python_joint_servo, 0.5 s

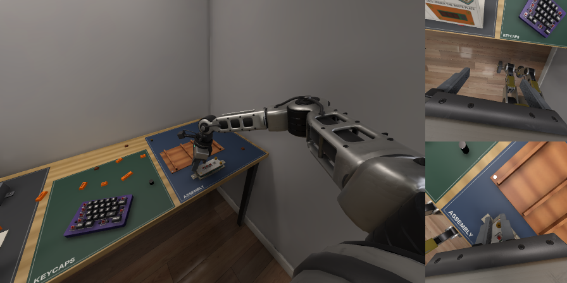R joints 87 41 -106 80 -79 56 -34, 536 -180 859, 12 30 -95, 93 -36 0, 19. L joints 0 115 16 128 -60 87 -139, 297 313 1080, 0 0 -100, 0 -100 0, 110. Torso joints 411. Base. Head -29 36. Camera 117 -42 1300, 71 -39 -58, -48 -88 0
right.servo_j([1.513, 0.708, -1.843, 1.394, -1.371, 0.980, -0.592])
right.gripper.move(0.019)
left.servo_j([0.008, 2.004, 0.286, 2.243, -1.056, 1.516, -2.420])
left.gripper.move(0.110)
torso.move(0.411)
base.move(0.000, 0.000, 0.000)
head.move(-0.499, 0.621)

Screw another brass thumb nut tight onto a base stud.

right.servo_j([1.501, 0.533, -1.808, 1.150, -1.345, 1.309, -1.684])
left.servo_j([0.008, 2.003, 0.286, 2.244, -1.056, 1.515, -2.420])
head.move(-0.498, 0.621)
